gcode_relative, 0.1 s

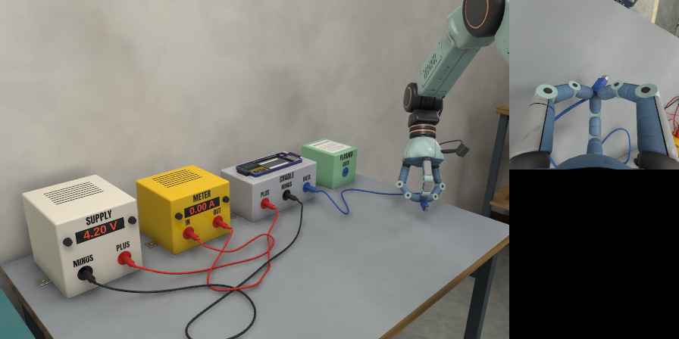R 381 -233 50, -35 40 -85, 39 88 26, 7, tips 0 -11 133, 12 7 130, -7 6 133. Base. Camera -104 726 514, 69 -62 -36, -67 -74 0

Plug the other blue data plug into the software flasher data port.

G91 G1 X0.0 Y0.0 Z0.0 A0.0 B0.0 C0.0 S0.0
M100 (base) 0.0 -8.1 0.0
